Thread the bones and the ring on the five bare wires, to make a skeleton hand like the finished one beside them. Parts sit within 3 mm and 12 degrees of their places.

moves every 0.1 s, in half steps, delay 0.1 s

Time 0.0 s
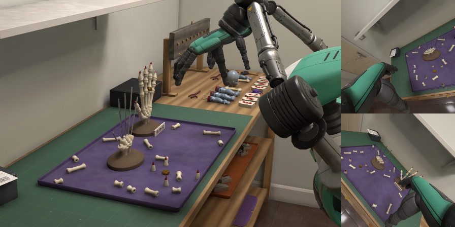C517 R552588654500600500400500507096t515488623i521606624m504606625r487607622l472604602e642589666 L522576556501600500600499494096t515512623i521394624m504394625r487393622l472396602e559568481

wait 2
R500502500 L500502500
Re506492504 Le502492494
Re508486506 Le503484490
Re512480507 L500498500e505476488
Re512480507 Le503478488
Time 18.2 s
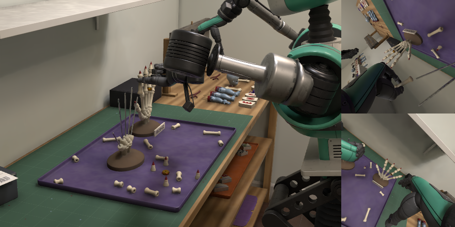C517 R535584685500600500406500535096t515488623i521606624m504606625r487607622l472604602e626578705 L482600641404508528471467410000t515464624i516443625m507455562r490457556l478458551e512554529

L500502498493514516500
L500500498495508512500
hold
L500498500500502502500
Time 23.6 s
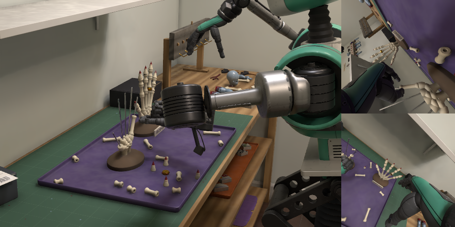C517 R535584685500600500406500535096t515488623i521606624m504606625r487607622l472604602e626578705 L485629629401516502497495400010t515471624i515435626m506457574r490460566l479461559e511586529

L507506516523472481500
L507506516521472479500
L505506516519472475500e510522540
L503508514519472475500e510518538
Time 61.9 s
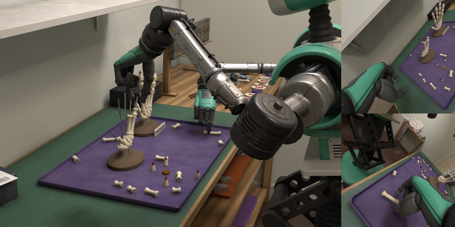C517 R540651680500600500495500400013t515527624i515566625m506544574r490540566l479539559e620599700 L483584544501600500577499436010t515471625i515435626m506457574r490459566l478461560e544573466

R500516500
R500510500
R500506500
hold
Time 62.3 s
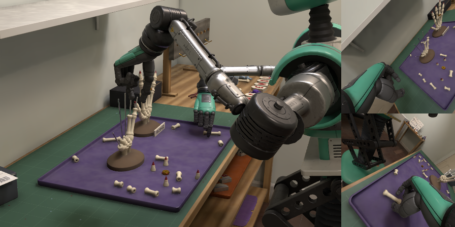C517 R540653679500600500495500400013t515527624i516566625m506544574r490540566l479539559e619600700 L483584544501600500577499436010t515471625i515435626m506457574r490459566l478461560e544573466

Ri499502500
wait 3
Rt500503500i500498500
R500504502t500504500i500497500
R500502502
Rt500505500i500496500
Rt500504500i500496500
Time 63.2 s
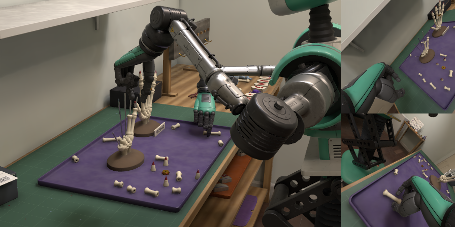C517 R540653680500600500495500400009t515530624i515565625m506544574r490540566l479539559e619600700 L483584544501600500577499436010t515471625i515435626m506457574r490459566l478461560e544573466

Rt500504500i500496500
R502502500t500504500i501495500
Rt500504500i501494500
Rt500504500i501494500
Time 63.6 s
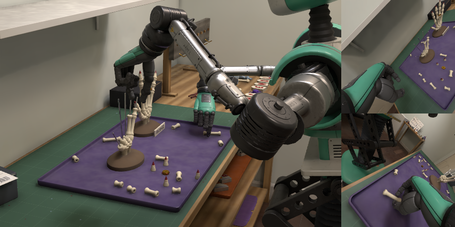C517 R540653679500600500495500400003t515535624i516561626m506544574r490540566l479539559e620599700 L483584544501600500577499436010t515471625i515435626m506457574r490459566l478461560e544573466

Rt500504500i501494500
Rt500503499i500495498
R500502504t500507497i501491496m500500498r500500498l500500498
Rt501508497i502491496m500500497r500500497l501500497
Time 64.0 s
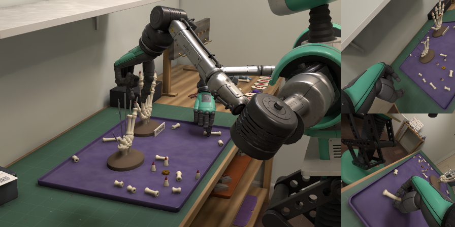C517 R540653679500600500495500400000t515536625i516559626m506544574r490540566l479539559e620599700 L483584544501600500577499436010t515471625i515435626m506457574r490459566l478461560e544573466

Rt501510497i501491497
Rt501509497i501493498m500500497r500500497l501501497
Rm500500497r500500497
Rt501509497m500500497l500500498
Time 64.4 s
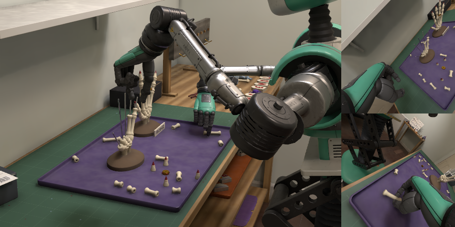C517 R540653680500600500495500400000t515536624i516557625m506544571r490540563l479540556e619600700 L483584544501600500577499436010t515471625i515435626m506457574r490459566l478461560e544573466

R500496500m500500497r500500497l500500498
R500486498
R496470494i501492498m500500497r500501497l500501498
R485452483
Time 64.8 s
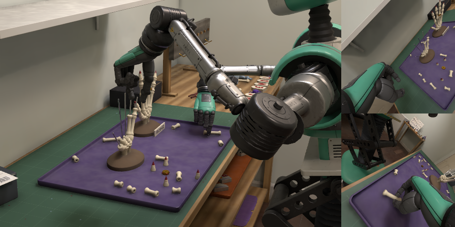C517 R540652679500600500495500400000t515536624i516557625m506544567r490540559l479540553e619599700 L483584544501600500577499436010t515471625i515435626m506457574r490459566l478461560e544573466

R470436467500502504500m500500497l500501498
R459428446503506510500m500500497r499501499
R452424432507512518500
R452424424509516526500
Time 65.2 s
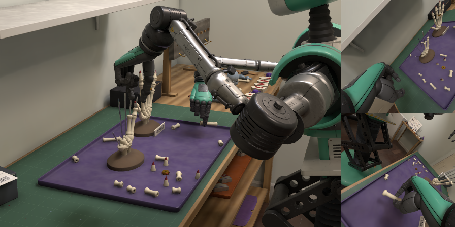C517 R533639671495600502492501400000t515536624i516557626m506544564r490541557l478541551e615598700 L483584544501600500577499436010t515471625i515435626m506457574r490459566l478461560e544573466

R452426422510518532500m500501499r500501499
R448430425510516534500
R442432427508516536500
R436434429510516536500
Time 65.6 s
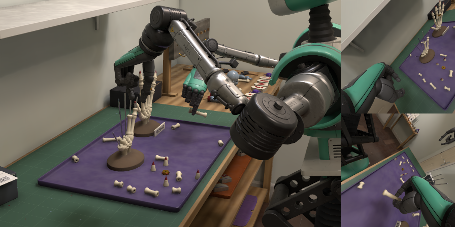C517 R524626658478597510481506402000t515536624i516557626m506545562r490542556l478541551e613598700 L483584544501600500577499436010t515471625i515435626m506457574r490459566l478461560e544573466

R434436429512516535500
R432438427514516535500
R432440427516516535500
R430442430520512535500
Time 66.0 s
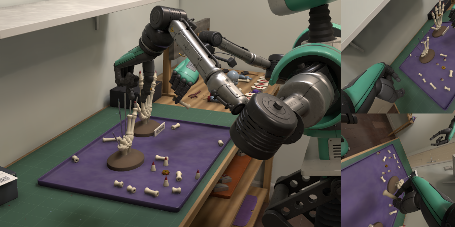C517 R508611642454586523467508406000t515536624i516557626m506545562r490542556l478541551e596600695 L483584544501600500577499436010t515471625i515435626m506457574r490459566l478461560e544573466

R428444432520508535500
R426448434520502535500
R427450436518498537500
R427450436516494539500
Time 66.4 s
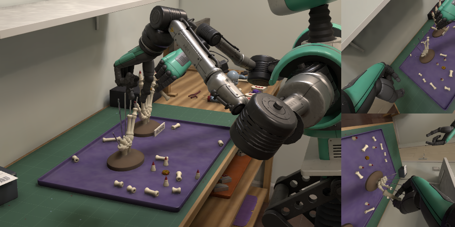C517 R494600630439571535460511409000t515536624i516557626m506545562r490542556l478541551e583599689 L483584544501600500577499436010t515471625i515435626m506457574r490459566l478461560e544573466

R427450438516494539500
R427456442516500539500
R433468451514504539500
R452490470514508539500
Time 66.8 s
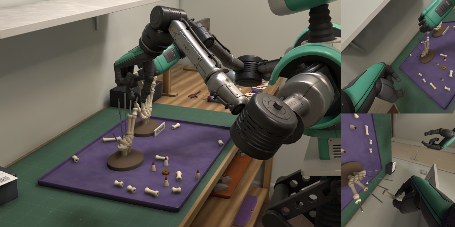C517 R477587616420545541459509409000t515536624i516557626m506545562r490542556l478541551e569598677 L483584544501600500577499436010t515471625i515435626m506457574r490459566l478461560e544573466

R474508491514508539500
R490514503514510539500e518534497
R498512504514510537500
R500508500512510533500
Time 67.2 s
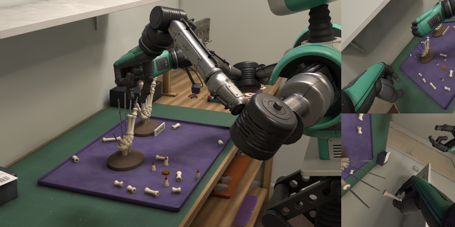C517 R471587614415518549451505413000t515536624i516557626m506545562r490542556l478541551e571604675 L483584544501600500577499436010t515471625i515435626m506457574r490459566l478461560e544573466

R500506498509506528500
R500504498507504520500
R500502502505504514500
hold
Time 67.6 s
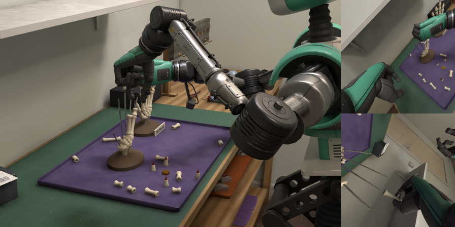C517 R471587614415500553447501415000t515536624i516557626m506545562r490542556l478541551e573609673 L483584544501600500577499436010t515471625i515435626m506457574r490459566l478461560e544573466

hold
hold
R502502502498500500500
R502506504492500502500
R502508504
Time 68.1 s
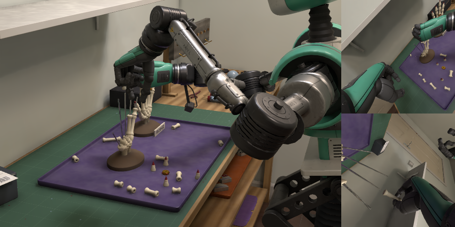C517 R471587614415498553447500415000t515536624i516557626m506545562r490542556l478541551e573610673 L483584544501600500577499436010t515471625i515435626m506457574r490459566l478461560e544573466

R502510502496500502500
R502510500
R500512500
R500510500
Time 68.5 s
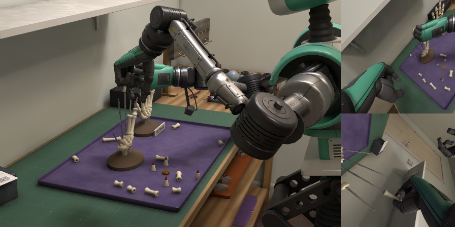C517 R472590614415499553447496415000t515536624i516557626m506545562r490542556l478541551e575612672 L483584544501600500577499436010t515471625i515435626m506457574r490459566l478461560e544573466

R500510500
R500508500
hold
hold
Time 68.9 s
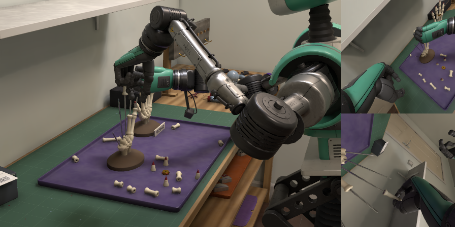C517 R472591614415499553447496415000t515536624i516557626m506545562r490542556l478541551e576613672 L483584544501600500577499436010t515471625i515435626m506457574r490459566l478461560e544573466

hold
R502536502
R502572502
R502588502
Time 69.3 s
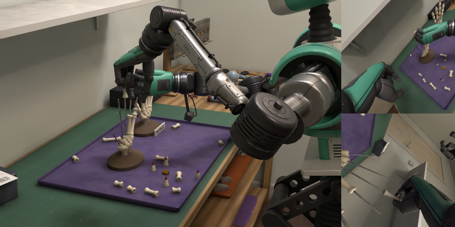C517 R472599615415499553447496416000t515536624i516557626m506545562r490542556l478541551e579616672 L483584544501600500577499436010t515471625i515435626m506457574r490459566l478461560e544573466

R502578500e524528493
R502574500
R502572500
R502568500
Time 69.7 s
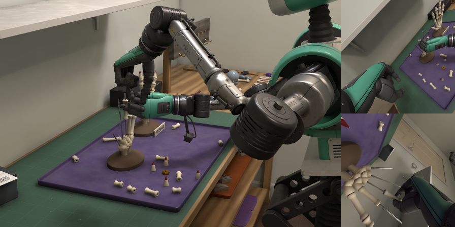C517 R472614615415499553447496415000t515536624i516557626m506545562r490542556l478541551e584622670 L483584544501600500577499436010t515471625i515435626m506457574r490459566l478461560e544573466

R502558502
R500540500
R500524500
R500512500
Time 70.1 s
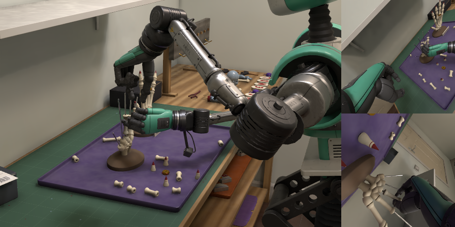C517 R472623615415499553447496415000t515536624i516557626m506545562r490542556l478541551e587626668 L483584544501600500577499436010t515471625i515435626m506457574r490459566l478461560e544573466

hold
hold
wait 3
R502496502
hold
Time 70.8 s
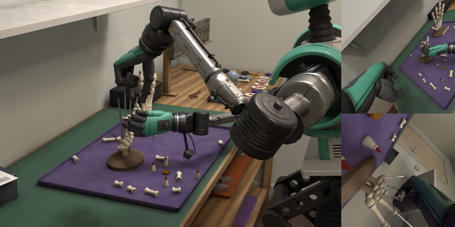C517 R472624615415499553447496415000t515536624i516557626m506545562r490542556l478541551e587626668 L483584544501600500577499436010t515471625i515435626m506457574r490459566l478461560e544573466

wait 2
Rt501504499i501496499
Rt501500500i500499500
Rt500499500i500501500
Rt500498500i500502500
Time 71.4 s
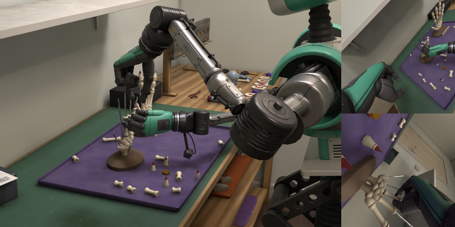C517 R472624615415499553447496415001t516536624i516558626m506545562r490542556l478541551e587626668 L483584544501600500577499436010t515471625i515435626m506457574r490459566l478461560e544573466

R500500500t500498500
Rt500497500i500503500
Rt500495500i499506499m500499504r500500503l500500502
Ri499505499m500500505r500499504l500499503
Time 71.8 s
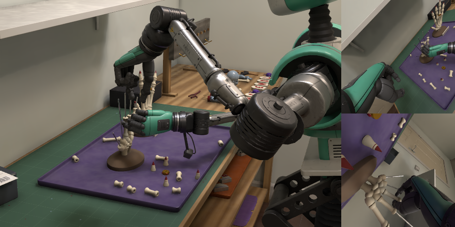C517 R472624615415499553447496415005t515533624i516561626m506545562r490542556l478541551e587626668 L483584544501600500577499436010t515471625i515435626m506457574r490459566l478461560e544573466

Rm500499504r500497504l500498506
Rm500499506r500499505
R504496498500500498500t500498501m500500504r500499505l500500503
R514492491m500501504r500501503l501500502
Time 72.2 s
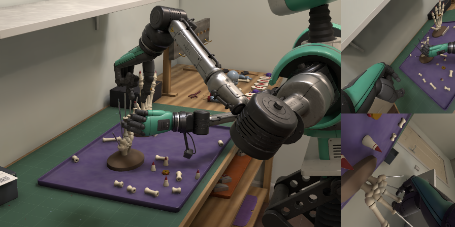C517 R472624615415499553447496415009t515530624i515564625m506544568r490540561l478539556e587626668 L483584544501600500577499436010t515471625i515435626m506457574r490459566l478461560e544573466

R521486487496500492500t500499500m500500502r500500502l501500502
R525484483491498482500m500500502r500500502
R523486483487496473500m500500502
R523496481482496467500m500500502e481474515
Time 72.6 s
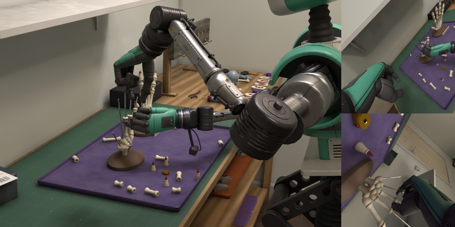C517 R476621612415508552447497415011t515528624i515565625m506544572r490540566l479539559e586624670 L483584544501600500577499436010t515471625i515435626m506457574r490459566l478461560e544573466

R519508485480492465500e485474519
R514518491478486467500
R508524502478480471500
R508522508477478475500
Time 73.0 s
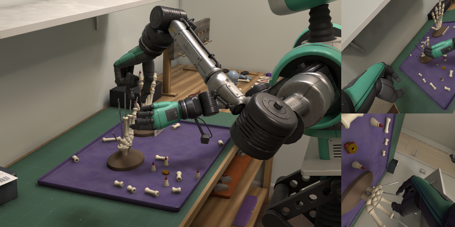C517 R480625609417535543453497412011t515528624i515565625m506544574r490540566l479539559e584619675 L483584544501600500577499436010t515471625i515435626m506457574r490459566l478461560e544573466

R509518510477480473500
R506510508478486469500
R502506504482492465500
R498504502484498461500
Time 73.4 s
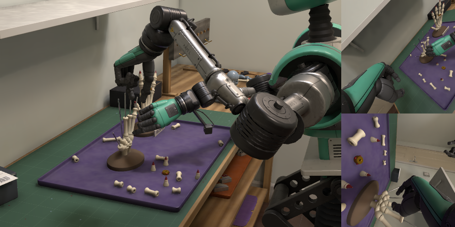C517 R481629610422556527463492407011t515528624i515565625m506544574r490540566l479539559e584611681 L483584544501600500577499436010t515471625i515435626m506457574r490459566l478461560e544573466

R498502500486502459500
R502504498488502461500
R506510494488498461500
R512516491486494461500
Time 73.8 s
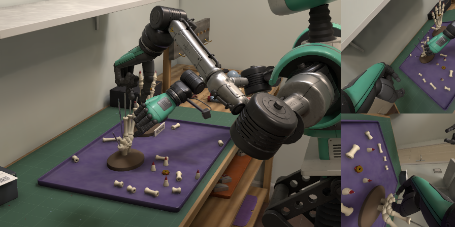C517 R482631610440578521460494408011t515528624i515565625m506544574r490540566l479539559e577605680 L483584544501600500577499436010t515471625i515435626m506457574r490459566l478461560e544573466

R517522489486490461500
R523528487486488463500
R525528481488488463500
R529526476490492460500
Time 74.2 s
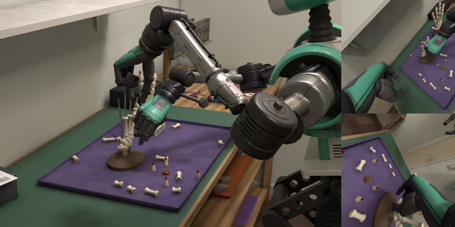C517 R487637607463592509466496406011t515528624i515565625m506544574r490540566l479539559e574604678 L483584544501600500577499436010t515471625i515435626m506457574r490459566l478461560e544573466

R531522470492496460500
R530516466494502460500
R528512466492506460500
R527512471490506460500
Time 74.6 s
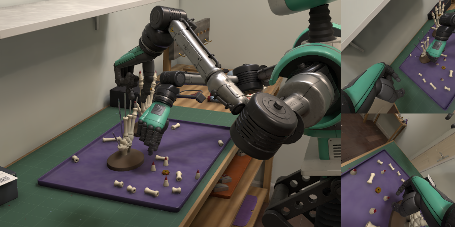C517 R493641602486599504467499406011t515528624i515565625m506544574r490540566l479539559e570604674 L483584544501600500577499436010t515471625i515435626m506457574r490459566l478461560e544573466

R521514479488502463500
R515518485488500467500
R512520491489498475500
R508520496491498482500
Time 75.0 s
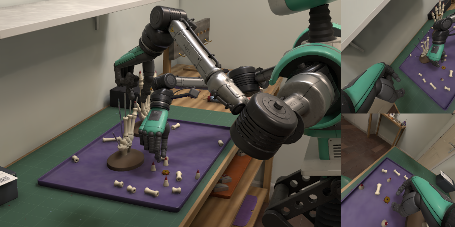C517 R499644596515599496465501406011t515528624i515565625m506544574r490540566l479539559e566606667 L483584544501600500577499436010t515471625i515435626m506457574r490459566l478461560e544573466

R504516498495498490500
hold
hold
hold
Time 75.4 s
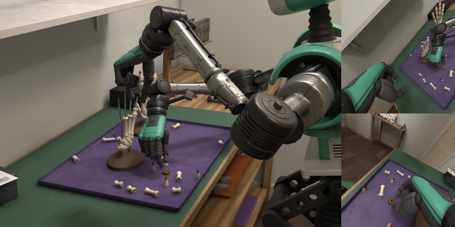C517 R500647596521597493466501406011t515528624i515565625m506544574r490540566l479539559e566607666 L483584544501600500577499436010t515471625i515435626m506457574r490459566l478461560e544573466

R500502502t500496500i500504500
R504512502500502500500t500495500
R506526500
R508530498
R506526498
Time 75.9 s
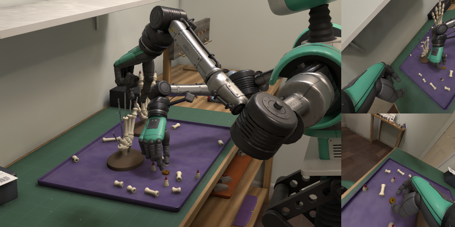C517 R500650596521597493466501406018t515524624i515569625m506544574r490540566l479539559e567609666 L483584544501600500577499436010t515471625i515435626m506457574r490459566l478461560e544573466

R504516500
R502510500
R502506500
hold
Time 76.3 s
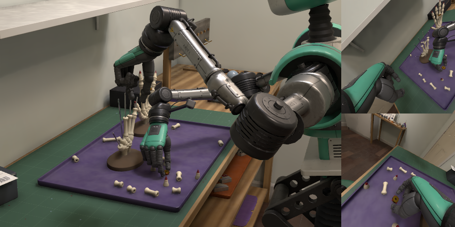C517 R501653596521597493465501406018t515523624i515569625m506544574r490540566l479539559e568610666 L483584544501600500577499436010t515471625i515435626m506457574r490459566l478461560e544573466

R502506500
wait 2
R502504500t500505500i500496500
hold
R502502500
Rt500505500i500496500
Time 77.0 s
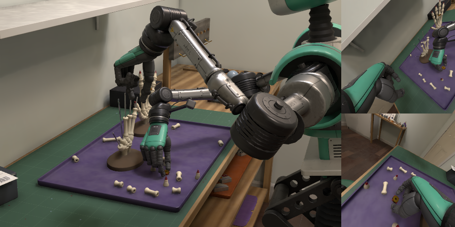C517 R501653596521598493465501406015t515525624i515566625m506544574r490540566l479539559e568610666 L483584544501600500577499436010t515471625i515435626m506457574r490459566l478461560e544573466

Rt500505500
Ri500496500
R500502500t499505500i500496500
Rt499505500i500496500
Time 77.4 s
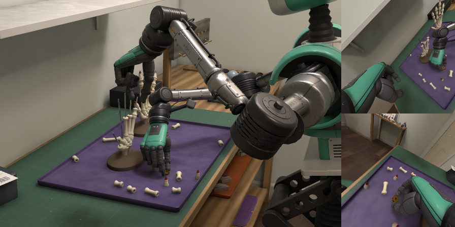C517 R501653596521597493465501406009t516529625i515562625m506544574r490540566l479539559e568610666 L483584544501600500577499436010t515471625i515435626m506457574r490459566l478461560e544573466

Rt499502499i500499500
Rt500507498i501494498m500499499r500500499
Rt500513496i502489496m500500497r500500497l500500497
Rt501516495i502487495
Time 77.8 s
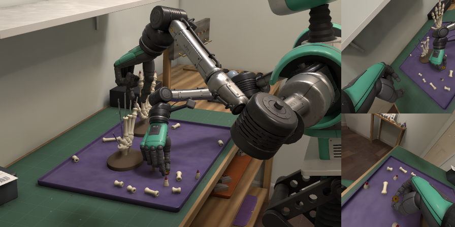C517 R501653596521597493465501406007t516530625i516561625m506544573r490540566l479539559e568610666 L483584544501600500577499436010t515471625i515435626m506457574r490459566l478461560e544573466

Ri502488496m500500497r500500497l501500497
Ri502488496m500500497r500500497l501501498
Rm500500497r500500497l501501498
Ri502487496m500500497r500500497l500500498
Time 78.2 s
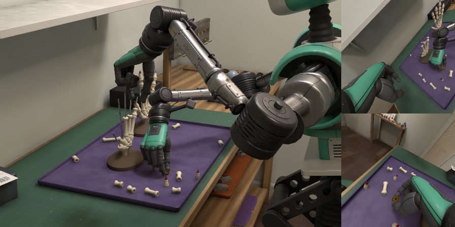C517 R501654596521597493465501406006t516531624i516560625m507544570r490540562l479540556e568610666 L483584544501600500577499436010t515471625i515435626m506457574r490459566l478461560e544573466

Rm500500497r500500497l500500498
R500494498t501512496i502488496m500500497l500500498
R500486498t500511497i501489497m500500497r500501498l500501498
R498466502498504502500t500508498i501492497m500500497r500501498l500501498
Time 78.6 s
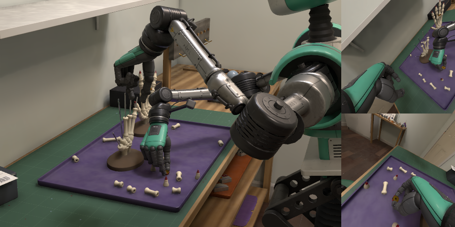C517 R501653596521597493466501406006t516531624i516561625m507544566r490540559l479540553e568609666 L483584544501600500577499436010t515471625i515435626m506457574r490459566l478461560e544573466

R494442508498510500500t500505499i500495499m500501498l500501499
R487420517496518500500t501504500i501496499m500500501r499502500l500500501
R477404525494526500500t501504499m500500503r499501502
R472394534492532500500l501499502
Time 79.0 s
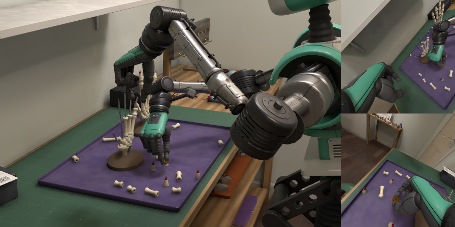C517 R499640598520597489457499410007t515531625i516561626m507544564r490542557l478541552e568605670 L483584544501600500577499436010t515471625i515435626m506457574r490459566l478461560e544573466

R470390536490534499500m500500502r500500502l501499502
R468392538490536499500e499460528
R466394542492536498500e497456526
R462398546492536500500e497456522
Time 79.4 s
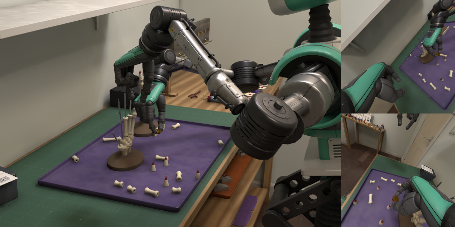C517 R493618605516596478436493423007t515530624i516561626m507544567r490542560l479540554e568598675 L483584544501600500577499436010t515471625i515435626m506457574r490459566l478461560e544573466

R459404552492536500500
R455412560492536500500
R451422569492536498500
R452440573492532498500
